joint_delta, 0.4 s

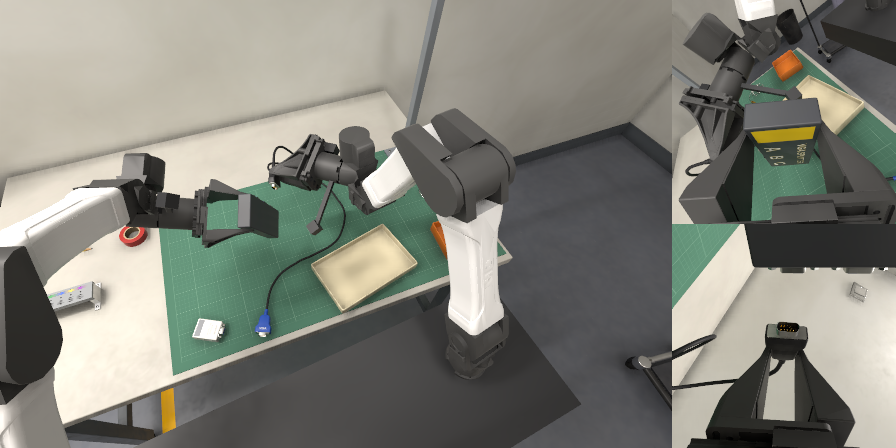R joints 6 29 126 -56 55 64, 537 -120 947, 75 66 -12, -15 34 93, 23. L joints 22 38 83 37 23 87, 418 -34 1000, -22 -91 -36, -84 36 -41, 60. Camera 19 -29 1495, 52 -23 -82, -41 -91 0

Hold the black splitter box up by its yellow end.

R510487536472503503490 L510481539410484631490
